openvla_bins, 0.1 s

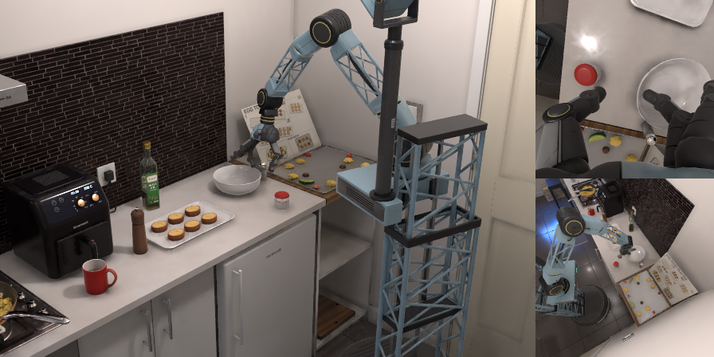R -23 -58 2972, -11 96 26, -87 -22 44, 64, tips 0 -45 176, 30 124 157, 0 42 178, -30 124 157. Camera 1354, 0 -91 -42

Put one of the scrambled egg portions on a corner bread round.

142 122 139 130 128 128 107 128 128 128 128 128 128 128 128 128 128 128 128
